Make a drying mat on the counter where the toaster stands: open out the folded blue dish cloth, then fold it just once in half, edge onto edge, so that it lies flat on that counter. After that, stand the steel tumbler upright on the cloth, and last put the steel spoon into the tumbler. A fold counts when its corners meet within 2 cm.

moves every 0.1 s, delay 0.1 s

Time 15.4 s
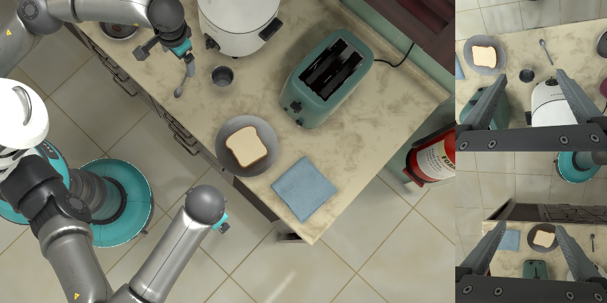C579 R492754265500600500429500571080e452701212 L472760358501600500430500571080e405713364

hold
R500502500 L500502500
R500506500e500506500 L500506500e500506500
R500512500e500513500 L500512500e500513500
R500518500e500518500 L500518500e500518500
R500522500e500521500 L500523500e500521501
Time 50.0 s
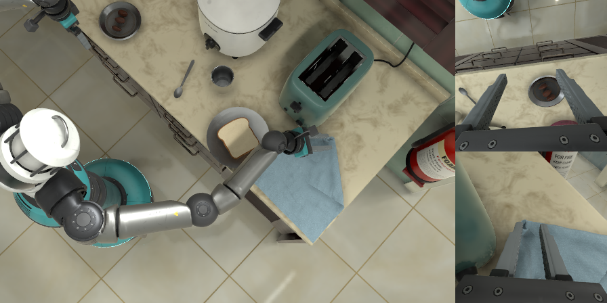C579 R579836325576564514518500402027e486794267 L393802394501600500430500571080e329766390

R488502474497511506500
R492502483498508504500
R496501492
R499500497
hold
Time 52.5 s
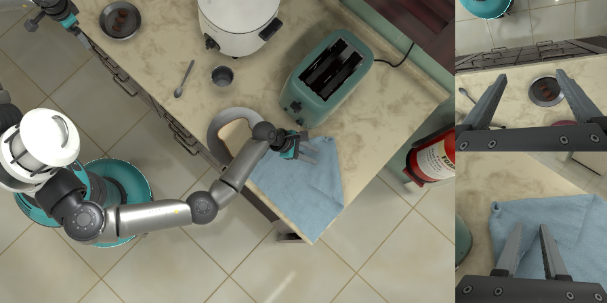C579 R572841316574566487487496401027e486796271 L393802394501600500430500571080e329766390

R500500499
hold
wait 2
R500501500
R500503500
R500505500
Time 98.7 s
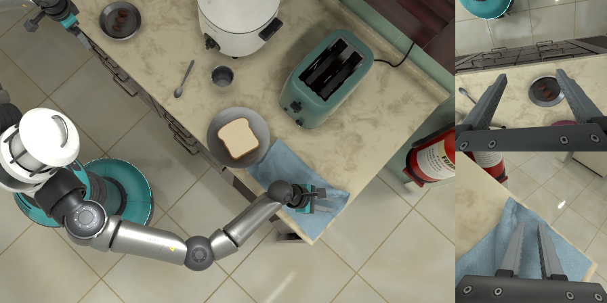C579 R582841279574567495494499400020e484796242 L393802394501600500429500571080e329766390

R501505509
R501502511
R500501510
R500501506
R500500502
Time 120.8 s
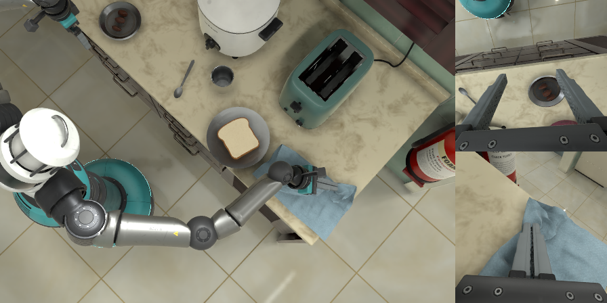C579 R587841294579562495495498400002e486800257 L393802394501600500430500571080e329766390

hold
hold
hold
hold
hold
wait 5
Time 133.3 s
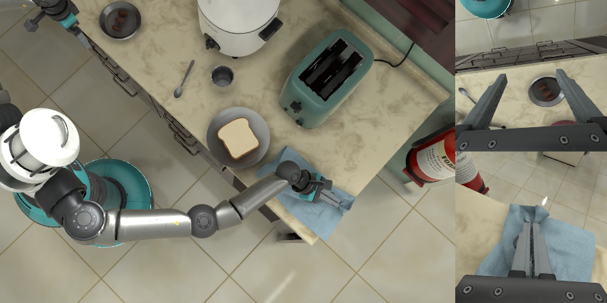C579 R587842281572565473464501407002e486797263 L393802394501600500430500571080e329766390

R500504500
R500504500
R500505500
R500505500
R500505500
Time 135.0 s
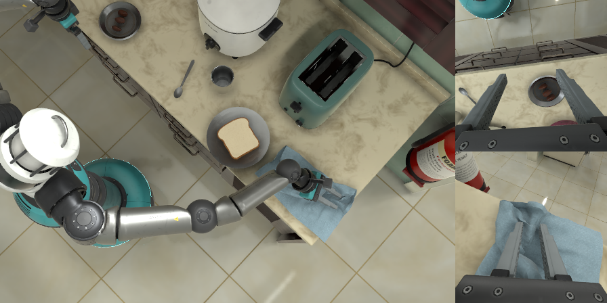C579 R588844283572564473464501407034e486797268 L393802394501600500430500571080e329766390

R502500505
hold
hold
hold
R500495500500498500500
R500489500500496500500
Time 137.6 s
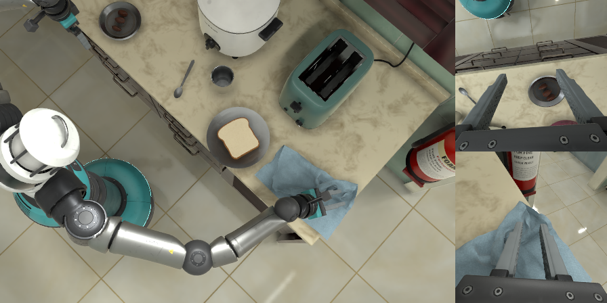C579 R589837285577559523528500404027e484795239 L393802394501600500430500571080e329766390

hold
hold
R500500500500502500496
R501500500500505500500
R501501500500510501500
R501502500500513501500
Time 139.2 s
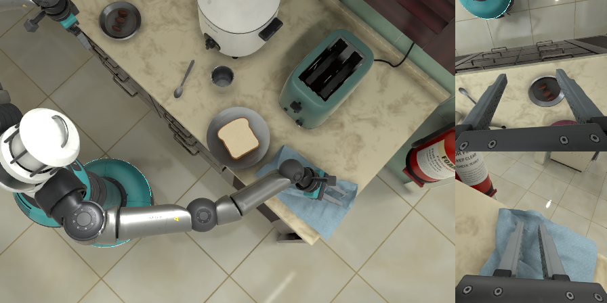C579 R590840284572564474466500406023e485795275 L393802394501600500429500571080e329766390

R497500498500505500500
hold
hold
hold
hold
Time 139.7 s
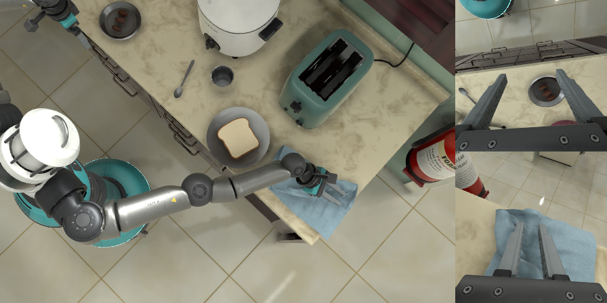C579 R590840284570564470461500408023e483794283 L393802394501600500430500571080e329766390

R502503500499498499500e504507483
R501506500499496498500e509512463
R500507499499496498500e506511465
R498507500499497498500e503506477
R499505501499498499500e501504490
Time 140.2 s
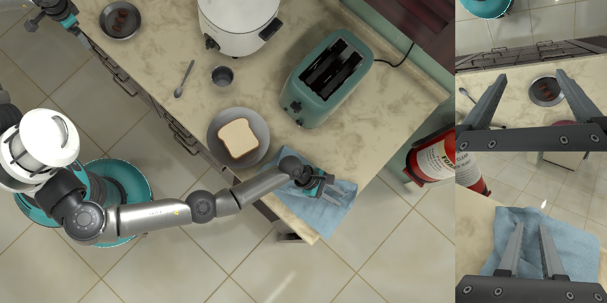C579 R590843284574561472465500406023e486798270 L392802394501600500429500571080e329766390

R500502500500499500500
hold
hold
R500500500500500500477
hold
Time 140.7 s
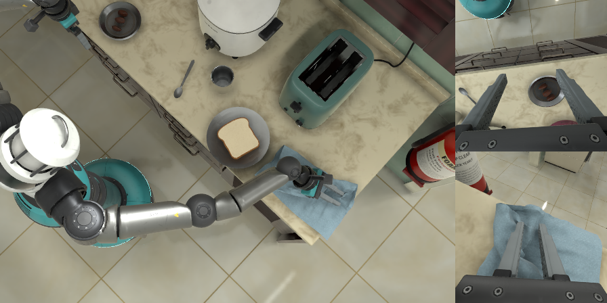C579 R590843284574561473466500406021e486798269 L393802394501600500430500571080e329766390

hold
hold
hold
hold
R500499499
R499493497
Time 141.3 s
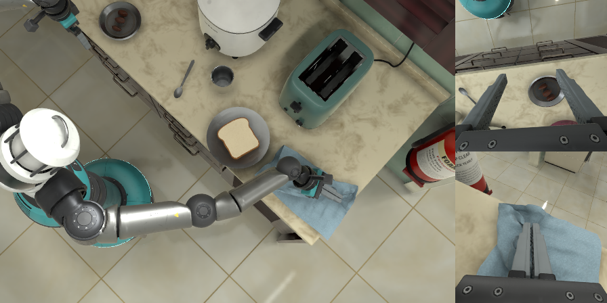C579 R590843284574561473466499406002e486798269 L393802394501600500430500571080e329766390

R497488494
R497486492e503490481
R497487493
R498492496
hold
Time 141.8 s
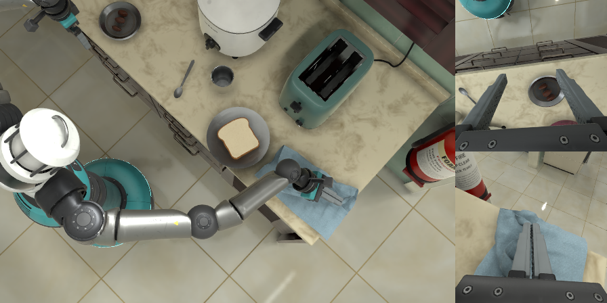C579 R588837281574561473466500406002e487795261 L393802394501600500429500571080e329766390

hold
R499492497501500501500
R498484493501501501500
R498478487501501502500
R497475483501502503500
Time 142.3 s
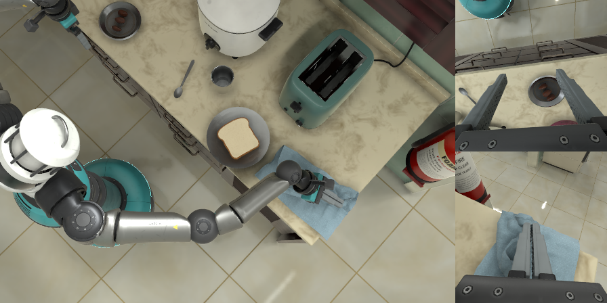C579 R588831278573563473465500406002e487792258 L393802394501600500430500571080e329766390

R497477478502503503500
R497481475502503503500
R498488476501502503500
R499492481500502502500
R499496489
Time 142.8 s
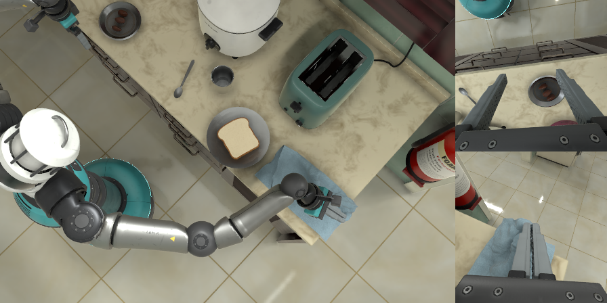C579 R586822266569567472461500408002e487788250 L393802394501600500429500571080e329766390

hold
hold
hold
R500501500
R498506497501501500500
R496512493501502501500
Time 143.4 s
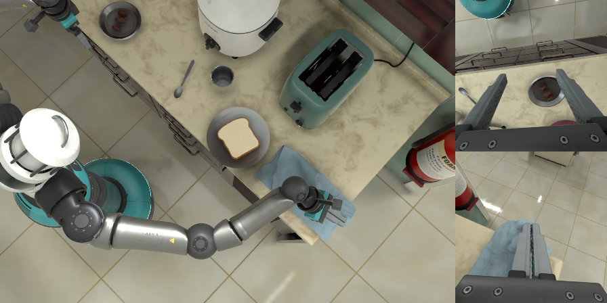C579 R586822265568567471461500408002e487788250 L393802394501600500430500571080e329766390

R493518488501504501500
R490522486501505502500
R490523487501504502500
R492521489500504501500
R493519491500504501500
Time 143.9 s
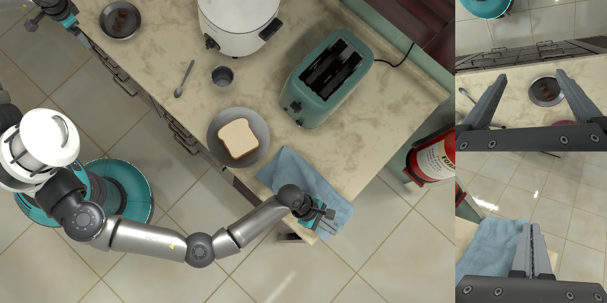C579 R581834259564569467454500411002e485792243 L393802394501600500429500571080e329766390

R493518491501503501500
R493517493501502501500
R494514494500502501500
R497508497
hold
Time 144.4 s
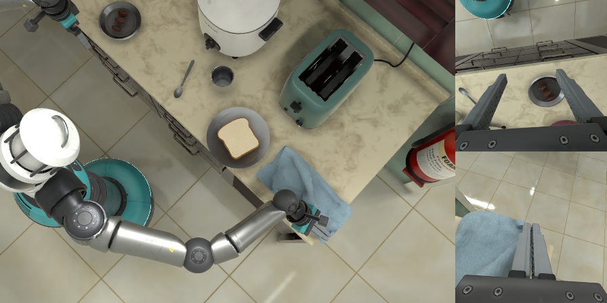C579 R578841255562570465450500413002e484794241 L393802394501600500429500571080e329766390

hold
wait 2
R497502497
R494503494500501500518
R495503494
hold
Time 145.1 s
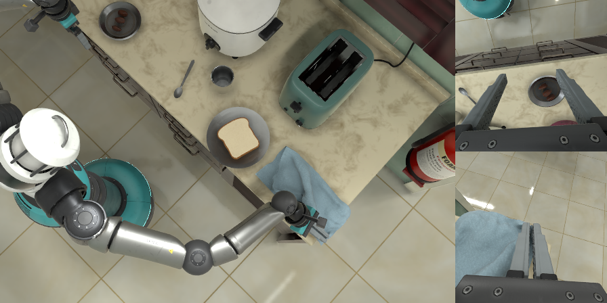C579 R577842254561571464450500414014e484794238 L393802394501600500430500571080e329766390

hold
R500499501
R500492501
R498484502500500500512
R491480508501499501500
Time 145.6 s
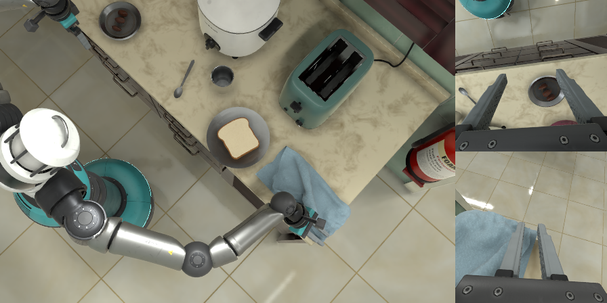C579 R577840254561571464450500414020e484793238 L393802394501600500430500571080e329766390

R484480516501498501500
R475481526501496502500
R468484534501495503508
R464487538502495503500
R463491540502496503500
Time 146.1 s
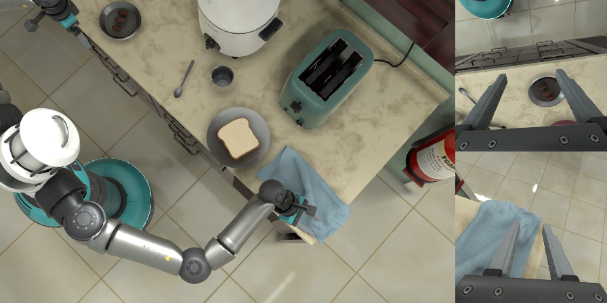C579 R564830266561573470455500410040e483790234 L393802394501600500430500571080e329766390

R463495541501496504500
R464498543501496504500
R466500541502497503500e505497515
R468502537502497503500e505499517
R475502528501498503500e504501515
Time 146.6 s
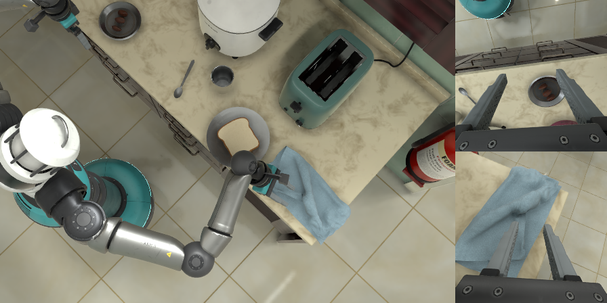C579 R545828288559577476462501408040e485790241 L393802394501600500430500571080e329766390

R483502519
R492500510500499501500
hold
hold
hold
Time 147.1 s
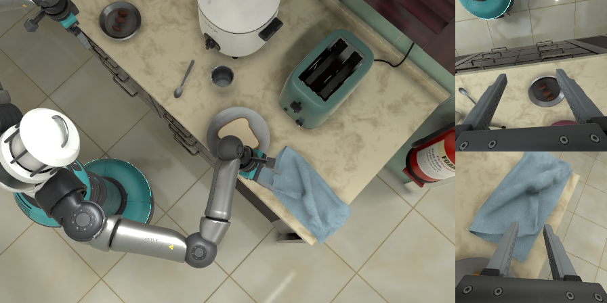C579 R538829295558579478464500407040e486790244 L393802394501600500430500571080e329766390

R502505497501499501492
R505510494501498502500
R508515492501497503500
R509518491501496504500
R508517491501497504500
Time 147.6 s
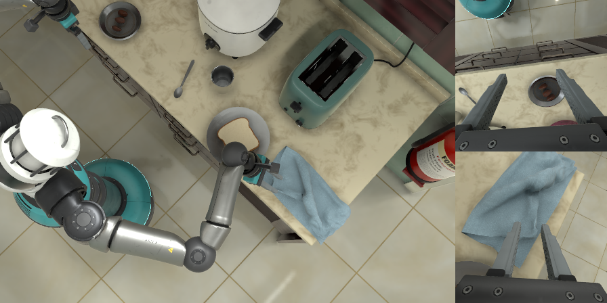C579 R541834292555581481468500405032e485792240 L393802394501600500430500571080e329766390

R506512494501497503500
R503506497
hold
R500500500
hold
R499501501500500500495
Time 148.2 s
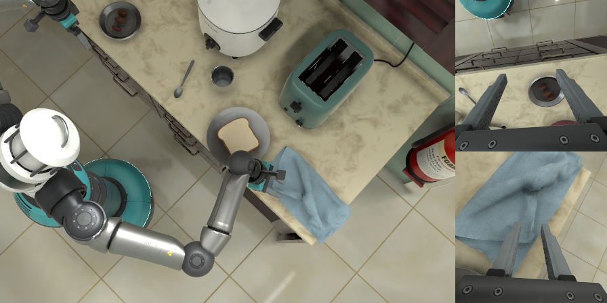C579 R543838290553583484471500404032e484792238 L393802394501600500430500571080e329766390

R497504502500501500500
R495507503500503500500
R495509503
R496510502500502500500
R498510501
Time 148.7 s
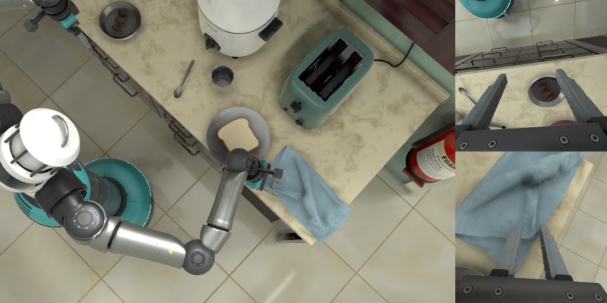C579 R541841291553583482467500405027e484794240 L393802394501600500430500571080e329766390

R499508501
R500505500
hold
hold
R500500500500500500473
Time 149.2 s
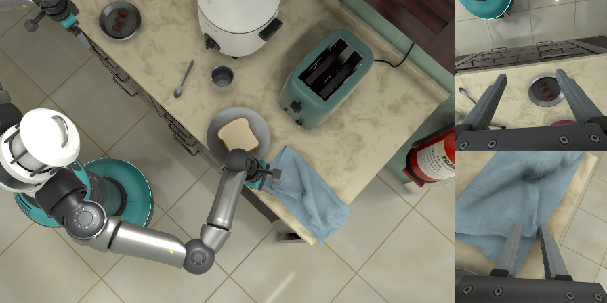C579 R541844291553583482467500406027e484794240 L393802394501600500430500571080e329766390

hold
hold
hold
hold
hold
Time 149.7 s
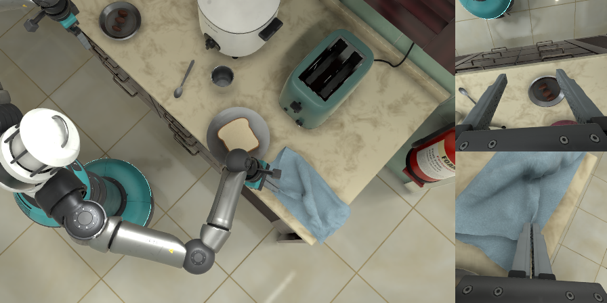C579 R541844291553583482467500406002e484794240 L393802394501600500430500571080e329766390

R499499500
R498493501
R497487503
R496485504
R496486504
R498492502
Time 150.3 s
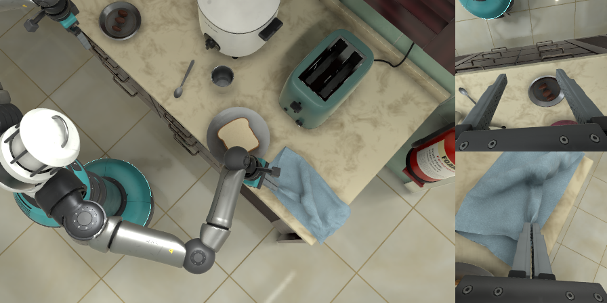C579 R539839293553583482467500406002e485793241 L393802394501600500430500571080e329766390

hold
R500500500
hold
R499499501
R496497503500502500500
R491495506501505501500
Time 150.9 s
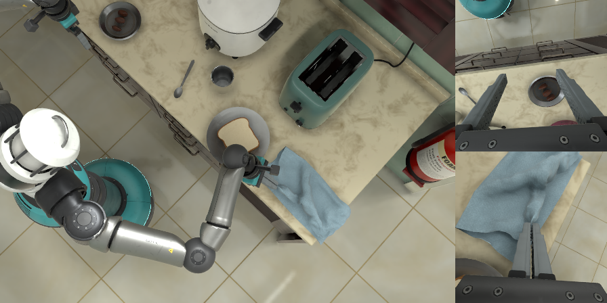C579 R539837293553583482467500406002e485793241 L393802394501600500430500571080e329766390

R486494509501508502500
R483496511501510502500
R483502511501510502500
R485507510501509502500
R488510508501507502500
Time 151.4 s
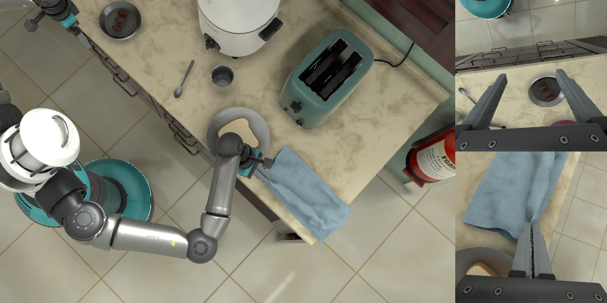C579 R531836298546585475453500412002e486794249 L393802394501600500430500571080e329766390

R491509506501505502500
R494506503501503501500
hold
hold
hold
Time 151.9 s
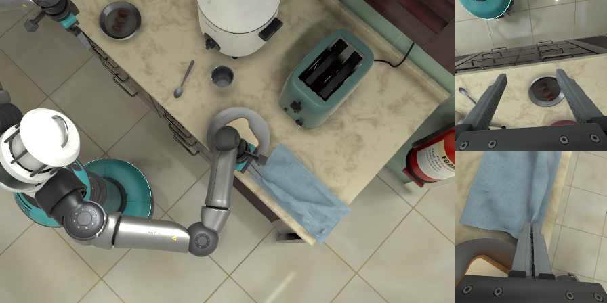C579 R527839300543586474447501415002e486795251 L393802394501600500430500571080e329766390

hold
R498503499
R495507498
R494509498
R495508498500500501518
R497504499
hold
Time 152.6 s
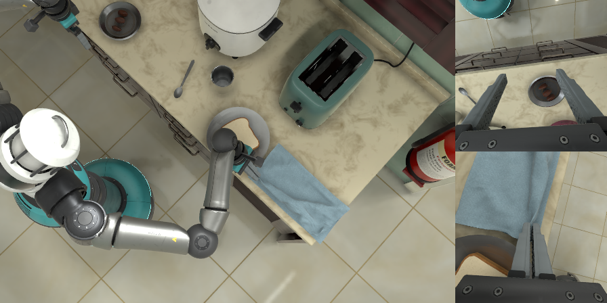C579 R525843300542587474447500415011e486796249 L393802394501600500429500571080e329766390

hold
R500499500
R500492500
R501484498499500500512
R507480493499499499500
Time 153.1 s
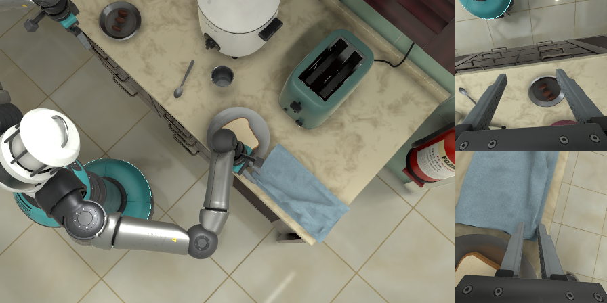C579 R525840299542587474447500415020e486795250 L393802394501600500430500571080e329766390

R515480487498498497500
R526482477497497495500
R535485469496496493508
R540488465496495493500
R541491464497494494500
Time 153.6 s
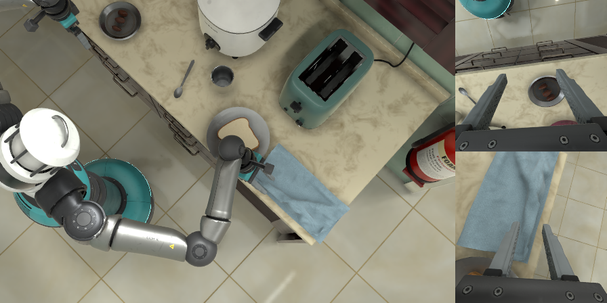C579 R538831288551581472452500412040e485791241 L393802394501600500430500571080e329766390

R540495464497494495500e493493476
R539499463498494496500
R537501465499495496500
R534502468499495497500
R526502476499496498500
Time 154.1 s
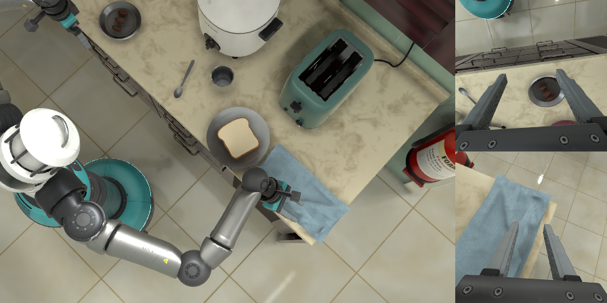C579 R559830269560576474461500408040e482789231 L393802394501600500430500571080e329766390

R517501484499497498500
R508500492
hold
hold
R500500501
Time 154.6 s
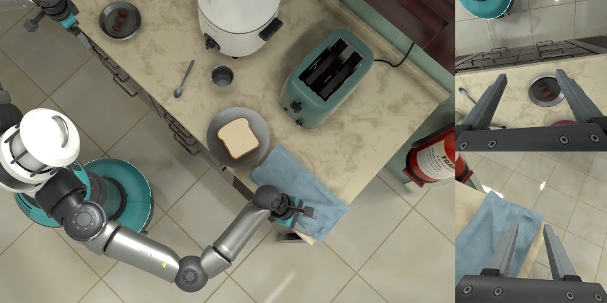C579 R565830263562574476464500407040e481789230 L393802394501600500430500571080e329766390

R501501500500500500489
R504504498500498500500
R507508495501495501500
R511514491501492502500
R514517489501490502500
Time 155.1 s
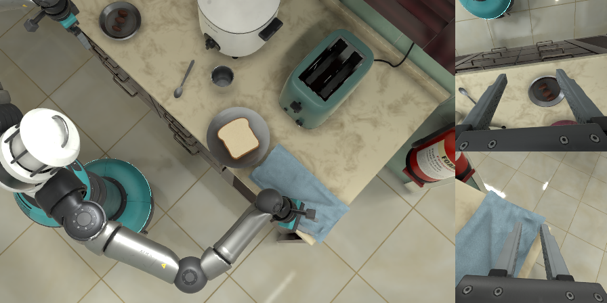C579 R568833261563575481471500404029e480790228 L393802394501600500430500571080e329766390

R513515491501491502500
R509510494501493501500
R505505497
R501501498500499500500
hold
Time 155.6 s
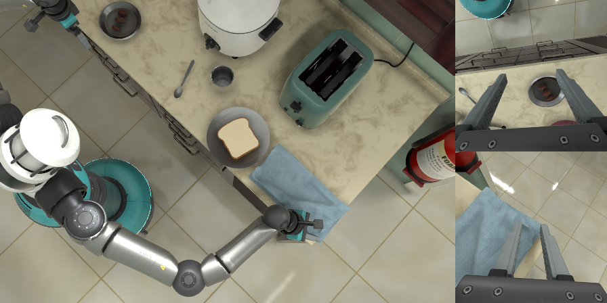C579 R573838258563576488481501402029e479791227 L393802394501600500430500571080e329766390

hold
R502506499
R503511497
R502514498
R500512499
R500507500
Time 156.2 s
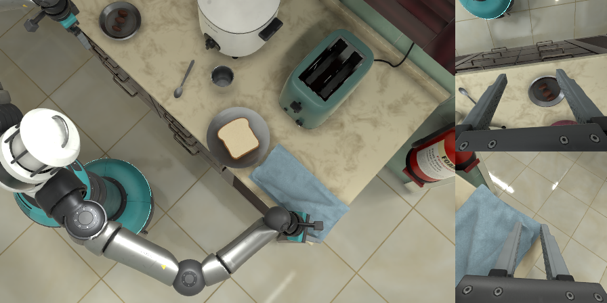C579 R573842257563577488481500402029e480792227 L393802394501600500430500571080e329766390

hold
hold
R500500500500500500471
hold
hold
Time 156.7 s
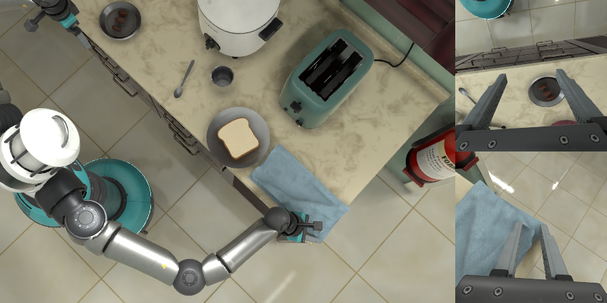C579 R573843257563577488481500402018e480792227 L393802394501600500430500571080e329766390

hold
hold
hold
R500499500
R500495499
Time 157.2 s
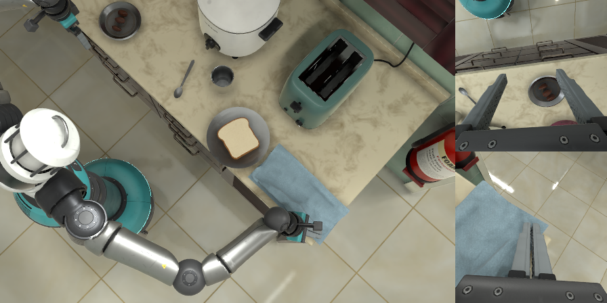C579 R573843257563577488481500402002e480792227 L393802394501600500430500571080e329766390

R501492497
R502491495
R503493493
R504497491
R503500491
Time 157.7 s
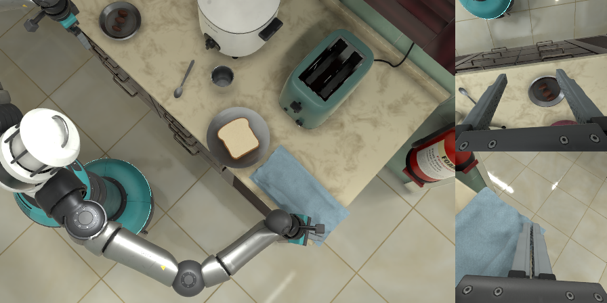C579 R575840254563577488481500402002e479791226 L393802394501600500430500571080e329766390

R502501495
hold
hold
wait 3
R500503499
R499505498
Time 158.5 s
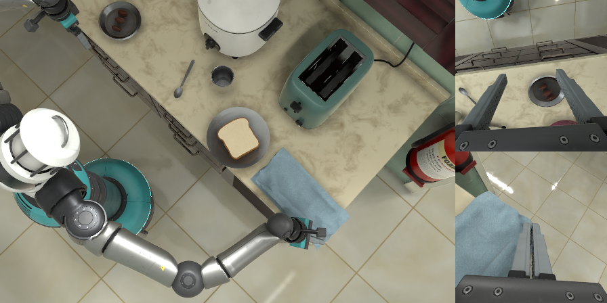C579 R575840253563576488481500402002e479791226 L393802394501600500430500571080e329766390

R499506498499499501500
R499505498499499501512
R500504497500500500500
R499500496
R499492497
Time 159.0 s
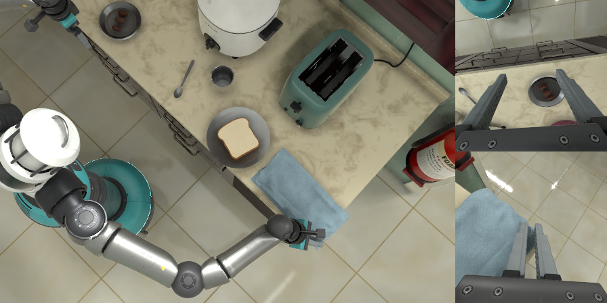C579 R575843252563577488481500402014e479791226 L393802394501600500430500571080e329766390

R499484501500500500526
R496479508500502500500
R491479516500504500500
R485481528500507500500
R482483534500509500500
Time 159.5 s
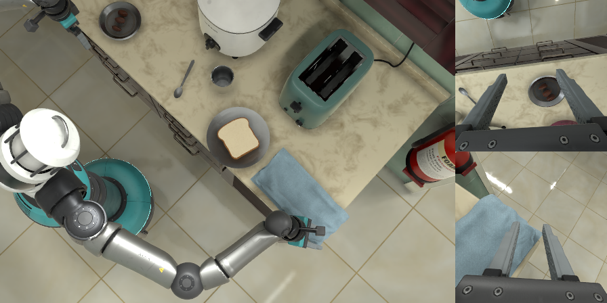C579 R572834256562577485477500403040e480790227 L393802394501600500429500571080e329766390

R485487530500507500500
R489491520500505500500
R494496510e503496506
hold
hold
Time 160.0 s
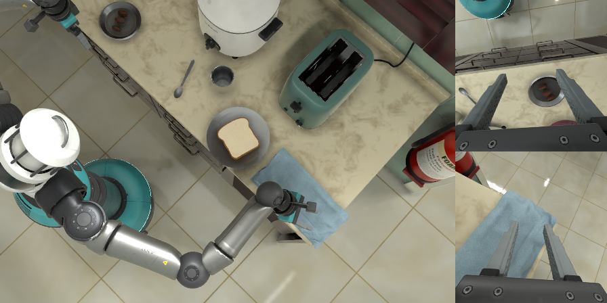C579 R565828267561577479468500405040e482789232 L393802394501600500430500571080e329766390

hold
R500500500
R500500501500500500524
R497501506500501500500
R492502513500503501500
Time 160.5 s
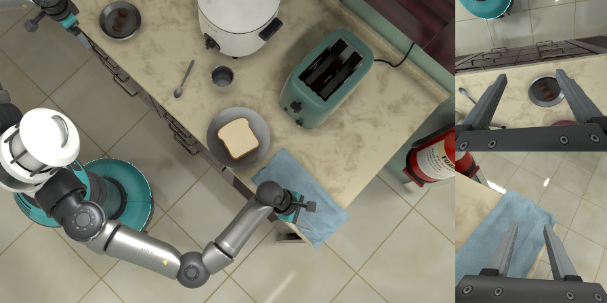C579 R565829268560577479468500405050e482789233 L393802394501600500429500571080e329766390

R486504522501504503500
R481504529502505504500
R477505536502506504500
R475506539502507504500
R476506537502507505500
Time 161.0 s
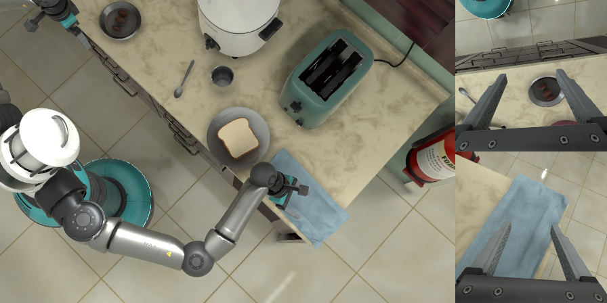C579 R557831280555580477461500408064e485790240 L393802394501600500429500571080e329766390

R478505533502506504500
R484504524502505503500
R489503516501503502500
R495502508
hold
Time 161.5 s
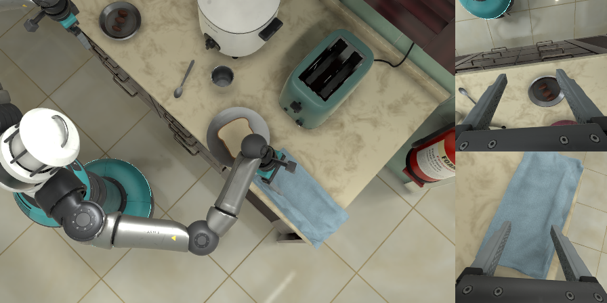C579 R547833295547584474452500412064e487792252 L393802394501600500430500571080e329766390

hold
R503508498
R506516498
R507520497500501501500
R507518498
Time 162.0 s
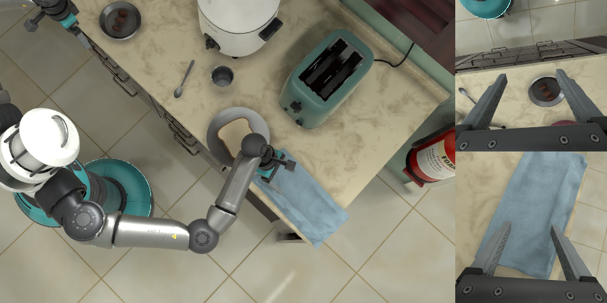C579 R548838295546585474451500413064e487794253 L393802394501600500430500571080e329766390

R504511499
hold
R500500500
hold
hold
R500502500
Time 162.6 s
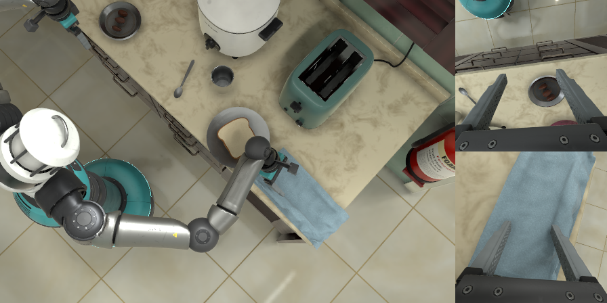C579 R550842295546585474451500413064e487795254 L393802394501600500429500571080e329766390

R500504500
R500505500
R500504500
R500504500
R500505500
